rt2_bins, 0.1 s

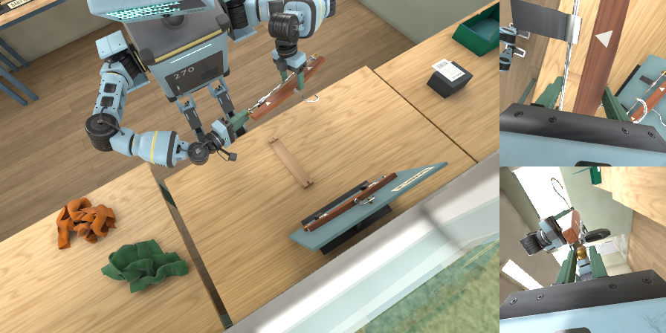R 485 56 280, -27 96 -1, -4 -2 -100, 24. L 458 266 293, 21 5 -98, 94 27 21, 68. Base. Camera 1051 -110 1074, -43 10 -90, 46 88 -12

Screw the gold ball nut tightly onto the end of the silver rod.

0 128 127 128 132 115 128 174 128 128 128 128 128 128 190 128 128 128
